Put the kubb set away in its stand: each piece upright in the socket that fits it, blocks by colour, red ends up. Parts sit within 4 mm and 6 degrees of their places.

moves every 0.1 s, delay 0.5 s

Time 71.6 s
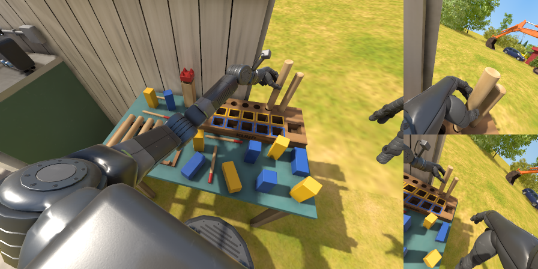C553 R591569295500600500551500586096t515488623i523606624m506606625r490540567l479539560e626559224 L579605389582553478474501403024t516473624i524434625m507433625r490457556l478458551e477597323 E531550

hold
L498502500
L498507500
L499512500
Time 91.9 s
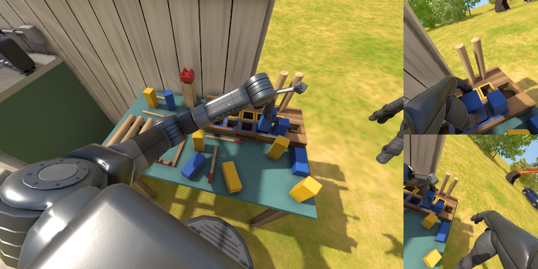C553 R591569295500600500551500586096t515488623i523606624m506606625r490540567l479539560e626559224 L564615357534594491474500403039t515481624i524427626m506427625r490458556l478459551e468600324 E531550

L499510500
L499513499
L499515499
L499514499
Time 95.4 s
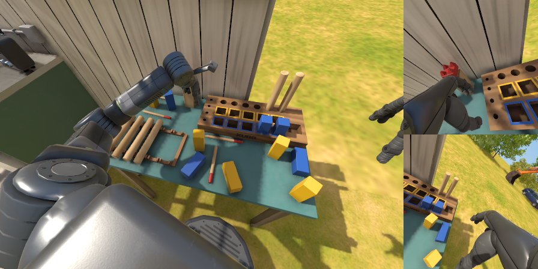C553 R591569295500600500551500586096t515488623i523606624m506606625r490540567l479539560e626559224 L485609380515599499508497400058t515490624i524417626m507417626r490459565l478461559e412587322 E531550

L459502529500492505500
L476510536500492505500
L494517540500493505500
L505522533500495504500
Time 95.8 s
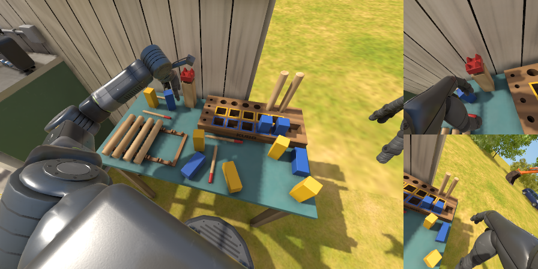C553 R591569295500600500551500586096t515488623i523606624m506606625r490540567l479539560e626559224 L464607387510600500518498402058t515490624i524417626m507417626r490459566l478461560e401580318 E531550

L507520521500497503500
L505512509
L503503502
L501499499
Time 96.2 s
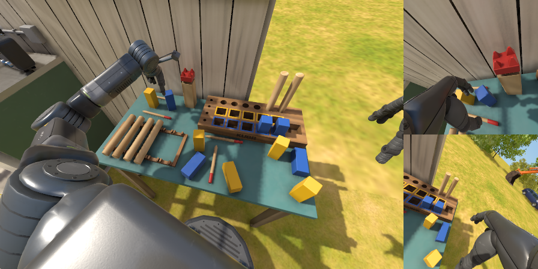C553 R591569295500600500551500586096t515488623i523606624m506606625r490540567l479539560e627559224 L450610401503600500529499404058t515490624i524417626m507417626r490459566l478461560e406581321 E531550

hold
hold
hold
hold
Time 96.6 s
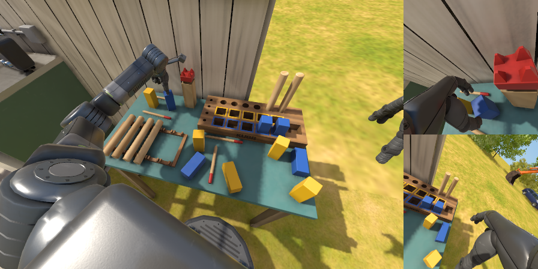C553 R591569295500600500551500586096t515488623i523606624m506606625r490540567l479539560e626559224 L451618409500600499533499405058t515490624i524417626m507417626r490459566l478461560e412584323 E531550

L501497498
hold
hold
hold
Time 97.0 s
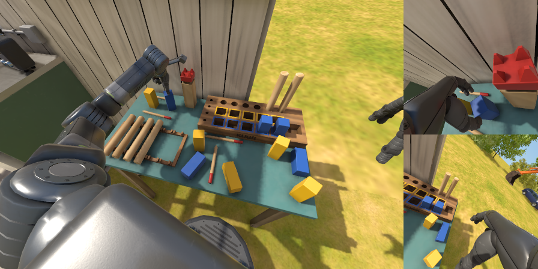C553 R591569295500600500551500586096t515488623i523606624m506606625r490540567l479539560e626559224 L452618409500600499532500405058t515490624i524417626m507417626r490459566l478461560e412584324 E531550

L501508499501500500500
L501518499
L501522499
L500519499
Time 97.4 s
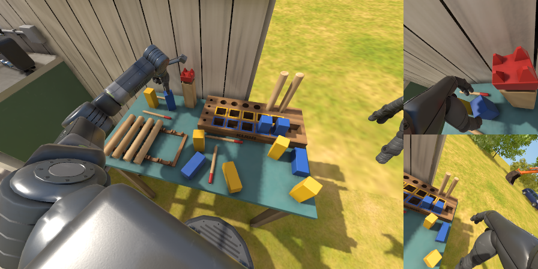C553 R591569295500600500551500586096t515488623i523606624m506606625r490540567l479539560e626559224 L452617409500600499533500405058t515490624i524417626m507417626r490459566l478461560e412584324 E531550

L500515499
L500510499
L500505499
hold
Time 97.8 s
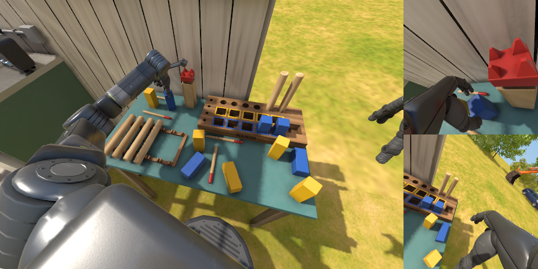C553 R591569295500600500551500586096t515488623i523606624m506606625r490540567l479539560e626559224 L452623409500600500533500405058t515490624i524417626m507417626r490459566l478461560e412586323 E531550

hold
hold
Lt500495500i500505500m500505500
hold
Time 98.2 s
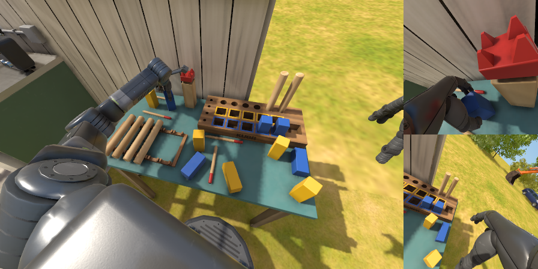C553 R591569295500600500551500586096t515488623i523606624m506606625r490540567l479539560e626559224 L452629409500600500532500405058t515490624i524417626m507417626r490459566l478461560e413588322 E531550

Lm500506500
Lt500496500i500505500m500506500
Lt500496500i500506500m500506500
Lt500496500i500506500m500506500
Lt500501500i500506500m500501500
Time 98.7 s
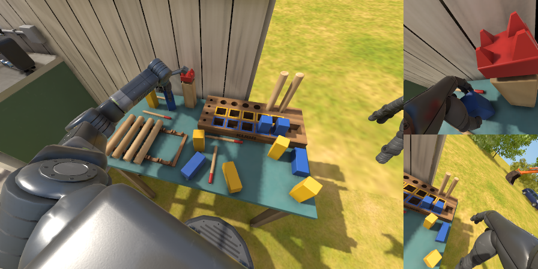C553 R591569295500600500551500586096t515488623i523606624m506606625r490540567l479539560e626559224 L452629409500600500532500405051t515487625i524420626m507420626r490459566l478461560e413588322 E531550

Lt500495499i500503499m500503498l501500499
Lt501486498i499505499m499506498r500500498l501500497
Lt501477495i499508498m499510497r500500497
L500491498500501500500t502477495i499510498l501500497
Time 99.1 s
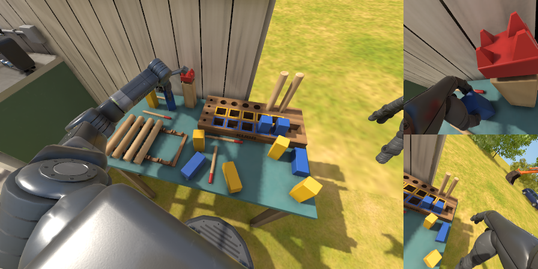C553 R591569295500600500551500586096t515488623i523606624m506606625r490540567l479539560e626559224 L452629409500600500532500405042t515484625i524426626m507426626r490459566l478461560e413588322 E531550

L500480496t501477495i499511498m500512497r500500497l501500497
L498468489501502500500r500500497
L495463478501504500500l500500498
L496460469500506500500r500500497l500500498e472479490
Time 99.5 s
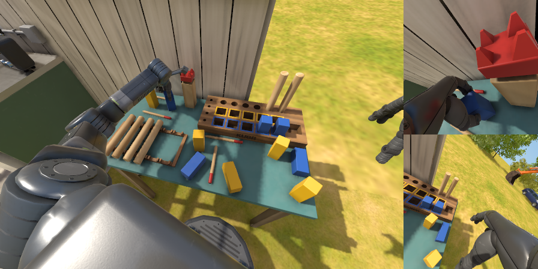C553 R591569295500600500551500586096t515488623i523606624m506606625r490540567l479539560e626559224 L452629409500600500533500405040t515482624i524427625m506427625r490459564l479461558e413588322 E531550

L502461465499508500500e474477491
L515467465499509500500r500499497l500499498
L531477468499509500500
L544486473500509500500
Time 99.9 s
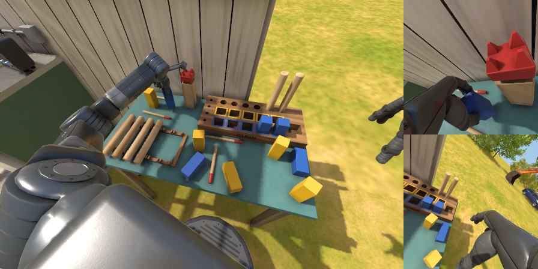C553 R591569295500600500551500586096t515488623i523606624m506606625r490540567l479539560e626559224 L451619405500600501529501404039t515482624i524427626m506427626r490460560l479461555e408584320 E531550

L550494477500508500500r499499499l500499499
L552498480499507500500
L552500482499507500500
L551501483500507499500t502478495r500499499l500499499
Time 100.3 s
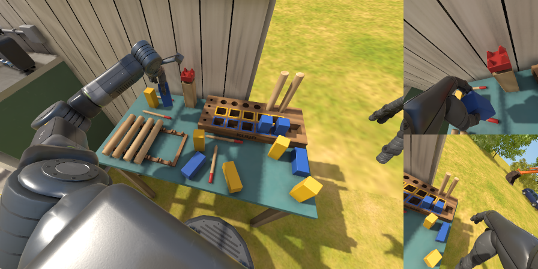C553 R591569295500600500551500586096t515488623i523606624m506606625r490540567l479539560e627559224 L456606392500600501518501402039t515482624i524427626m506427626r491459557l479460552e401578319 E531550

L551502483500507499500
L552502484500507500500
L552501484500507500500e538507511
L552501483500507500500
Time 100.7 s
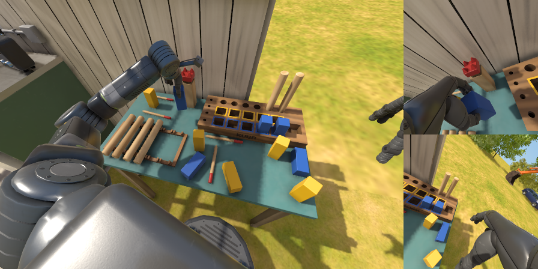C553 R591569295500600500551500586096t515488623i523606624m506606625r490540567l479539560e626559224 L477605383499600500507500400039t515482624i524427626m506427626r490458557l478459551e413584324 E531550

L550501483500507500500
L551502484500507500500
L551502484500507499500
L551502484500507499500
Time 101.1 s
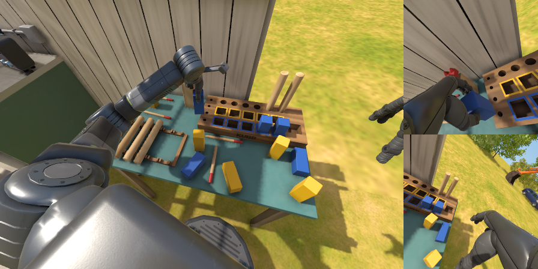C553 R591569295500600500551500586096t515488623i523606624m506606625r490540567l479539560e626559224 L498606377500600500497500400039t515482624i524427626m506428626r490457556l478458551e428589329 E531550

L550502483500507500500
L550501484500507500500e540498501
L548502484501507500500e538496499
L541505487501506499500
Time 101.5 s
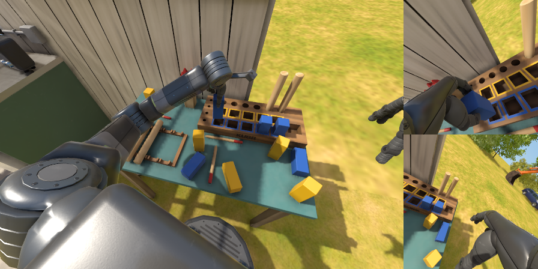C553 R591569295500600500551500586096t515488623i523606624m506606625r490540567l479539560e626559224 L519608370500600500488500401039t515482624i524427626m506428626r490457556l478458551e445591331 E531550

L528510490500504499500
L515512494
hold
hold
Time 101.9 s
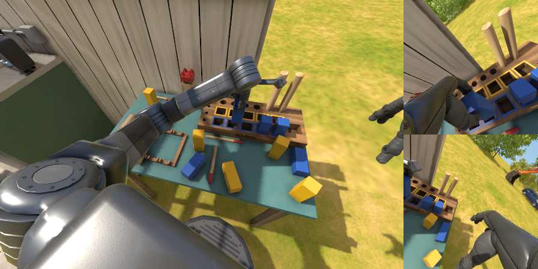C553 R591569295500600500551500586096t515488623i523606624m506606625r490540567l479539560e626559224 L540609364499600500478500402039t515482624i524427626m506428626r490457556l478458551e461591331 E531550

L499498500
hold
L499499499
L499502500501501501500
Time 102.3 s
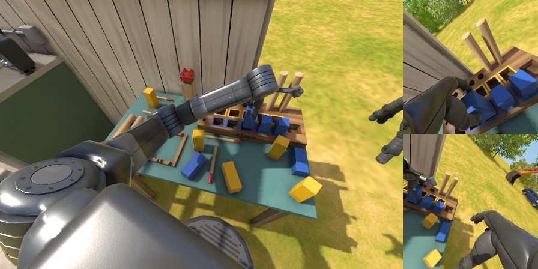C553 R591569295500600500551500586096t515488623i523606624m506606625r490540567l479539560e626559224 L548613361500600500474500403039t515482624i524427626m506428626r490457556l478458551e467592329 E531550

L498505501
L498506501501501501500
L499505500
L499505499
L499506499
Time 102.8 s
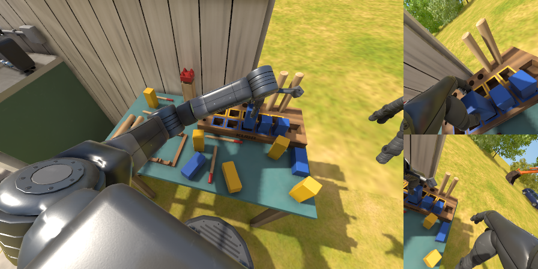C553 R591569295500600500551500586096t515488623i523606624m506606625r490540567l479539560e626559224 L548613361500600500474500403039t515482624i524427626m506428626r490457556l478458551e467592329 E531550

L499508499
L499510500
L499513500
L499514500
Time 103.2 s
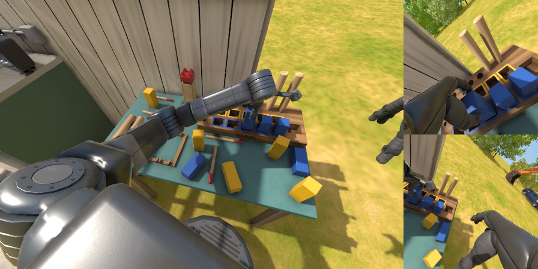C553 R591569295500600500551500586096t515488623i523606624m506606625r490540567l479539560e626559224 L548616362498600501473501404039t515482624i524427626m506428626r490457556l478458551e467593329 E531550

L499514499
L499513499
L499508499
hold
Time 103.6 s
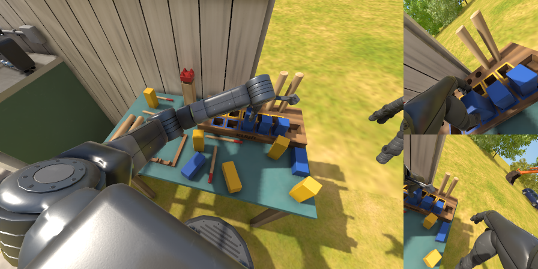C553 R591569295500600500551500586096t515488623i523606624m506606625r490540567l479539560e626559224 L548620361499600501473501404039t515482624i524427626m506428626r490457556l478458551e466595327 E531550

hold
hold
L499499500t501489498i499506499m500506498
L499496500t501500500i500500501m500501500
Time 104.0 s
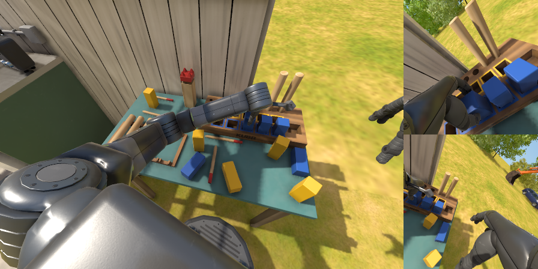C553 R591569295500600500551500586096t515488623i523606624m506606625r490540567l479539560e626559224 L548626361498600501473501404039t515482624i524427626m506428626r490457556l478458551e465598326 E531550

L499486500t500501500i500499500m500499500
L498475499500501500500t500501500i500498500m500498500e501489507
L492471496500505500500t499501500i500498499m500498500e492488509
L483475494500511500500t500502500i500497500m500497500
L476485492500516500500t500507500i500491500m500491500r500500503l500501503
L472493491500518500500t500505500i500492500r500501504
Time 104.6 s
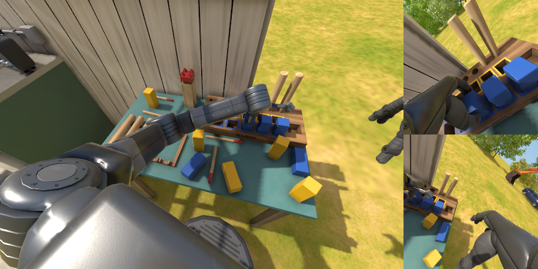C553 R591569295500600500551500586096t515488623i523606624m506606625r490540567l479539560e626559224 L548626362498600501473501404042t516484624i524426626m507427626r490457556l478458551e466597327 E531550

L472498490499519500500r500502507l501502506
L472499490499519500500l500501504
L472499489499519500500r500500504l500500503
L472499489500519500500r500500502l500500502
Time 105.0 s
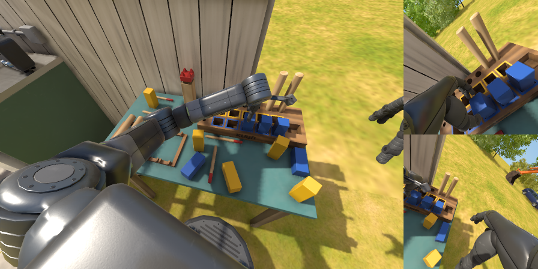C553 R591569295500600500551500586096t515488623i523606624m506606625r490540567l479539560e626559224 L544616360499600501463501407047t515486624i524424626m507424626r490457556l478458551e458594330 E531550

L473499490500519500500r500500502
L472499490499518500500
L472499490499518500500r500500502l501500501
L473498490499519500500
